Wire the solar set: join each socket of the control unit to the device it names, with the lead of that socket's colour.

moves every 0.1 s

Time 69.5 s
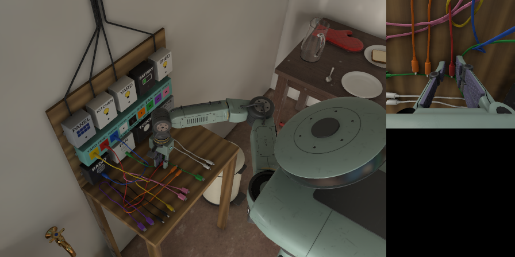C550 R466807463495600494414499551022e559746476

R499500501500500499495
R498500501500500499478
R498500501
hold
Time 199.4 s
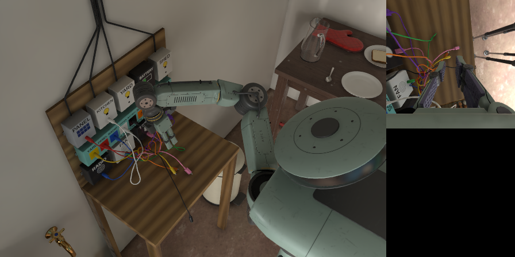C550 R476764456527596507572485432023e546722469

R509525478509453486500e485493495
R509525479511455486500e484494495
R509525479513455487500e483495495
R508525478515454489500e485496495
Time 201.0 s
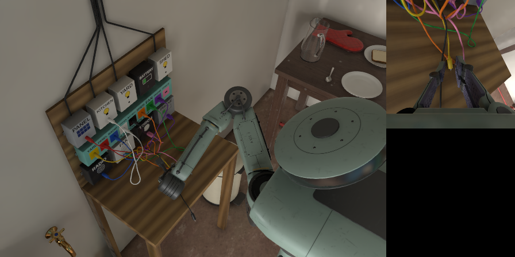C550 R477800448494571570582463544023e536726469

hold
hold
hold
hold
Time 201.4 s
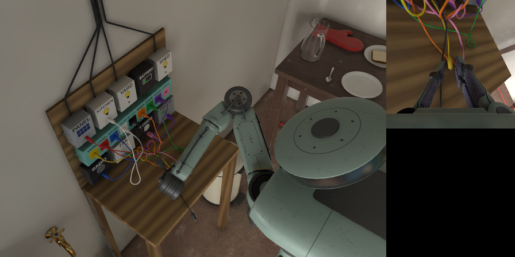C550 R477800448495571570582463544023e536726469

hold
hold
hold
hold
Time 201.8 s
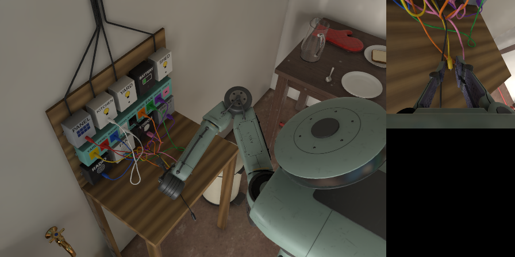C550 R477800448495571570582463544023e536726469

hold
hold
hold
R499506506501495496500
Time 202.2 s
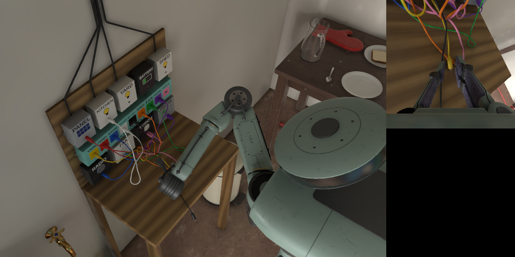C550 R477800448495571570582463544023e536726469

R498512511502492492500
R498515514502494493500
R498513512
R499508507
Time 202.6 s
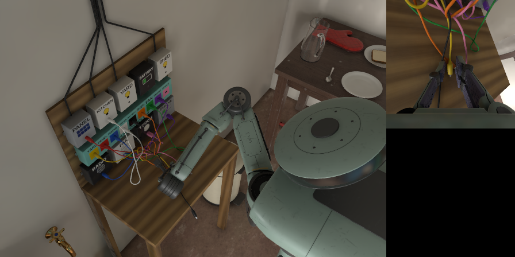C550 R476805453495570571575455549023e536728470

R500503503
hold
hold
hold
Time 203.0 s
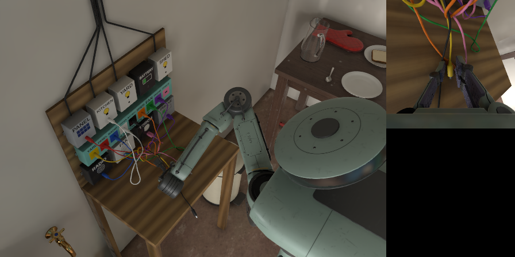C550 R476806454495570571575456549023e537728470

hold
R500500500500500500477
hold
hold
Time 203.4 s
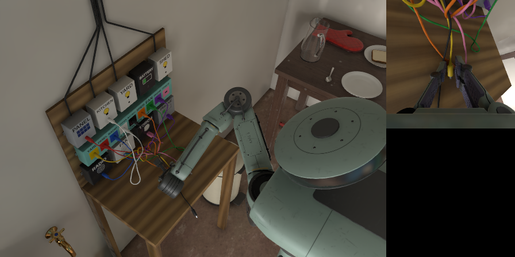C550 R476806454495570571575456549016e537728470

hold
hold
hold
hold
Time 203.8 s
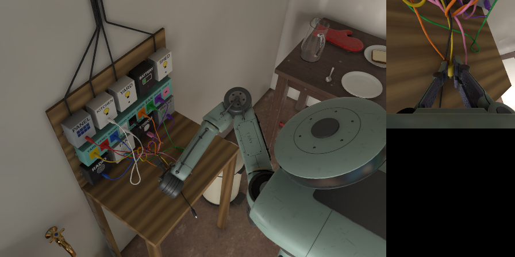C550 R476806454495570571575456549012e537728470

hold
hold
hold
hold
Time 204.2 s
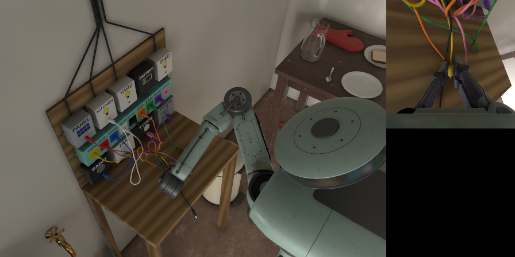C550 R476806454495570571575456549012e537728470

R501490496
R503479490497501500500
R512469482487504500500
R521464479476509501500e548494503
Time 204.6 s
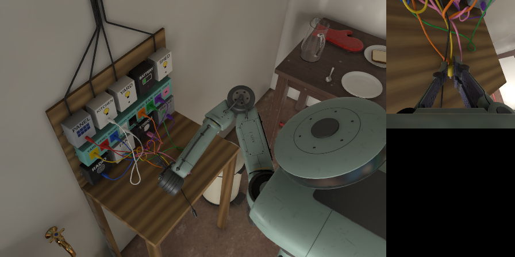C550 R478799450496574567576459550012e541725470

R522457482471518503500e550498503
R515452488472527503500e536499501
R501457500479537503500e510493497
R489463511486545503500e493488495
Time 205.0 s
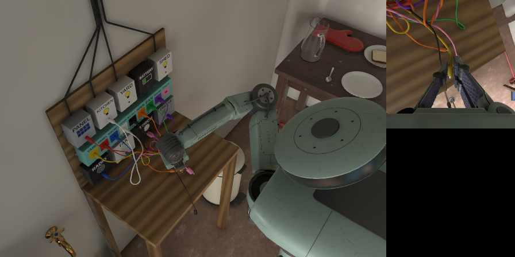C550 R484781445509593534592479532012e556724470

R483467516491549503500e486484493
R481469517492548504500e488485493
R481468517494548506500e492484492
R481468518495548507500e495485492
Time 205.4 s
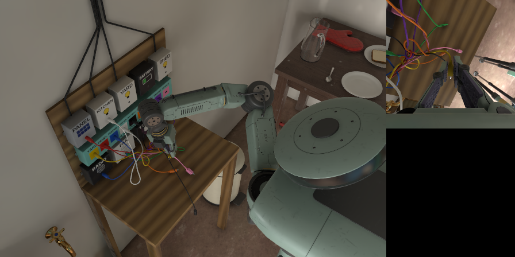C550 R476767452520597511593485467012e551717467

R480468518496548508500e497485492
R480468518497548508500e496496498
R480469518499548509500e496497499
R480469518500548509500e497498499
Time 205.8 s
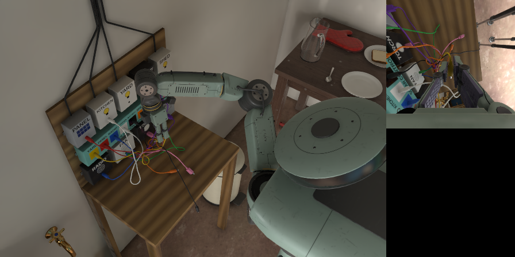C550 R468754459511599495553490416012e549714466

R480468518501548509500e498494496
R479467519503549509500e494498498
R479467520505549508500e492494495
R479469520505549507500e487494495
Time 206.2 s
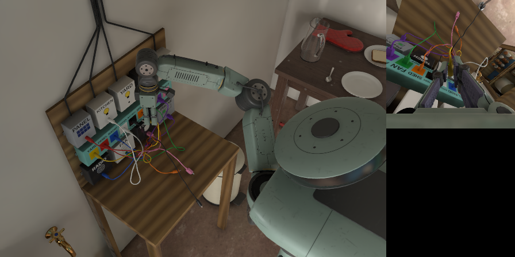C550 R460741467495600496488496401012e546712464

R479478520506544506500e486493494
R478489520506538505500e481500497
R480502518504522503500e482506500
R483509514
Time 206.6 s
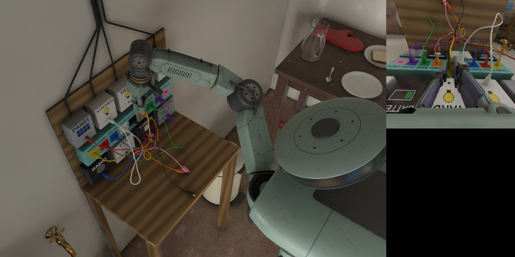C550 R451736475490599507441500419012e539712463

R490509508
R496504503501500500500
R500500500
hold
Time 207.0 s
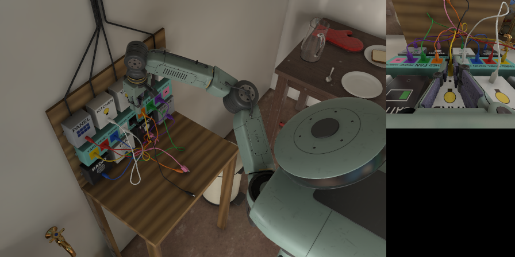C550 R448738477490599508440500420012e537713463

hold
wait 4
R499499501
R498499502
R496499503
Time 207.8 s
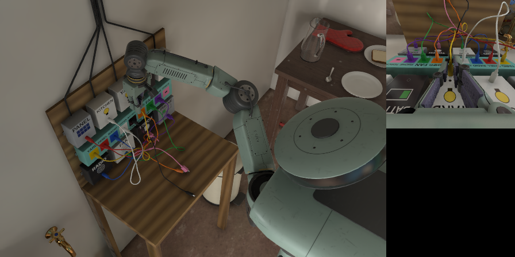C550 R448738477490599508440500420012e537713463

R496500504
R496500504
R496500504
R495500503
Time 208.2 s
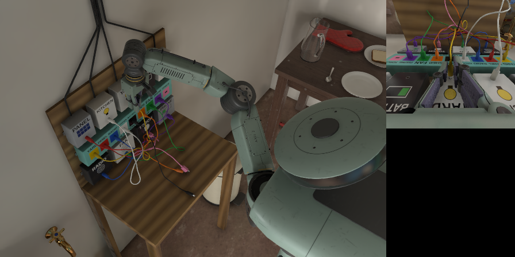C550 R446738479490599508440500420012e534714463

R495500503
R495500504
R494499505
R492499506
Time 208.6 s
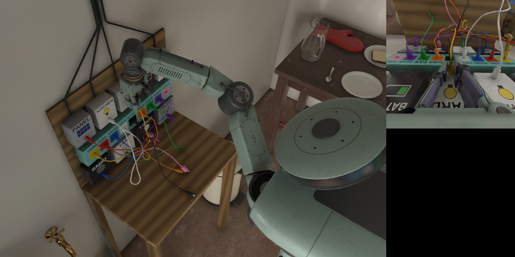C550 R446738479491599507440500420012e532714462

R491499507
R491500507
hold
hold
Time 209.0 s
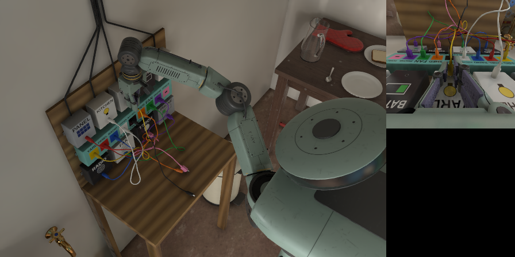C550 R445738480492599506440501420012e530714462

hold
hold
R492500506
R492499506
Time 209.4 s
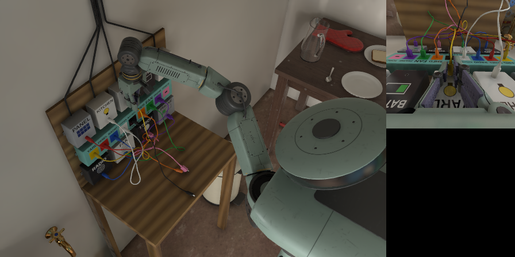C550 R445737480492600506440501420012e530714462

R493497507
R493496506
R494497506
R500501500500500500500
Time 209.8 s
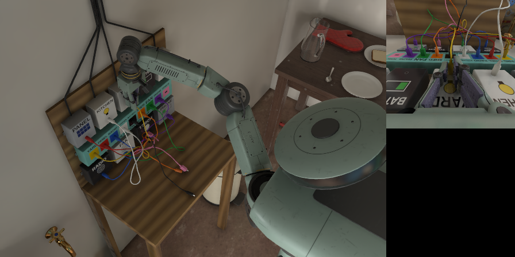C550 R444737480492599506440500420011e529714461

hold
hold
hold
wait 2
R501501500500500499511
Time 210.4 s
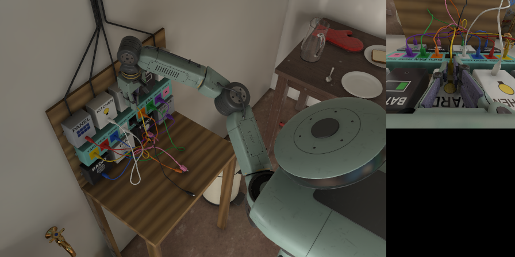C550 R444737480492599507440500420011e530714461

hold
hold
hold
hold
hold
